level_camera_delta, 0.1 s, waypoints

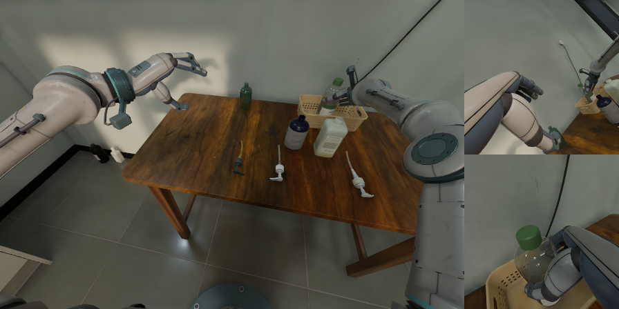R 416 379 675, -42 66 62, 84 3 54, 63, tips 15 9 123, 21 89 123, 4 86 124, -12 84 120, -28 83 106. L -95 202 400, 56 67 48, -51 74 -44, 75, tips 15 -3 122, 21 -92 122, 4 -93 123, -12 -93 119, -28 -93 103. Camera 494, 0 73 68, 100 0 0

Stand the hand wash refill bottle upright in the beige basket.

R500504500500500500485t503546483i500476500m500480496r501496500l500500500 L499499500500500501501t500501500r500500500l500500500
